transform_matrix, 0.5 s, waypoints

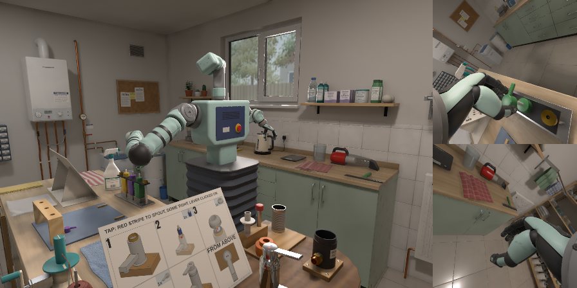R 31 -561 290, 0 0 -100, -72 -69 0, 40, tips 12 13 104, 18 66 105, 3 66 105. L 288 332 205, 0 0 -100, -90 44 1, 18, tips 12 -22 104, 18 -53 105, 3 -54 105. Base. Camera -973 1002 571, 69 -70 -17, -71 -70 -1
right matrix: 0.694 -0.720 -0.004 0.031 -0.720 -0.694 -0.002 -0.561 -0.001 0.004 -1.000 0.290; gripper: 0.040; thumb: 0.012 0.013 0.104; index: 0.018 0.066 0.105; middle: 0.003 0.066 0.105
left matrix: -0.440 -0.898 -0.004 0.288 -0.898 0.440 0.004 0.332 -0.002 0.005 -1.000 0.205; gripper: 0.018; thumb: 0.012 -0.022 0.104; index: 0.018 -0.053 0.105; middle: 0.003 -0.054 0.105
base: 0.000 0.000 0.000

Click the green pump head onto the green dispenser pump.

right matrix: 0.694 -0.720 -0.004 0.030 -0.720 -0.694 -0.003 -0.561 -0.001 0.004 -1.000 0.291
left matrix: -0.464 -0.886 0.001 0.290 -0.886 0.464 -0.001 0.327 0.000 -0.001 -1.000 0.204; gripper: 0.003; thumb: 0.014 -0.043 0.097; index: 0.017 -0.039 0.100; middle: 0.003 -0.048 0.103
